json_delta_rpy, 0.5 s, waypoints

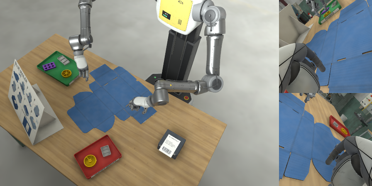R 682 -264 884, 14 5 -99, 46 88 11, 43, tips 12 9 132, 17 89 131, 6 47 80, -11 44 72. L 634 153 854, 14 -8 -99, -37 92 -13, 43, tips 12 -9 132, 17 -89 131, 7 -47 80, -10 -43 71. Base. Camera 1223 614 2052, -47 -36 -81, -65 76 4

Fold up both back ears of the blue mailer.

{"right": {"position": {"x": -25.3, "y": 25.9, "z": -40.5}, "rotation": {"roll": 11.4, "pitch": 0.5, "yaw": 6.4}, "grip": 0.22, "thumb": {"thumb_x": 3.4, "thumb_y": 14.6, "thumb_z": -8.8}, "index": {"index_x": 0.0, "index_y": -9.8, "index_z": -7.4}, "middle": {"middle_x": 0.0, "middle_y": 0.0, "middle_z": -0.1}, "ring": {"ring_x": 0.0, "ring_y": 0.0, "ring_z": -0.1}}, "left": {"position": {"x": 72.6, "y": -32.7, "z": -11.3}, "rotation": {"roll": -9.6, "pitch": 2.0, "yaw": -0.4}, "grip": 0.21, "thumb": {"thumb_x": 3.7, "thumb_y": -15.7, "thumb_z": -10.6}, "index": {"index_x": 0.0, "index_y": 11.6, "index_z": -7.1}, "middle": {"middle_x": 0.1, "middle_y": 0.1, "middle_z": -0.1}, "ring": {"ring_x": 0.0, "ring_y": 0.0, "ring_z": -0.1}}, "base": {"forward": 0.1, "left": 0.2, "turn_left": 0.0}}
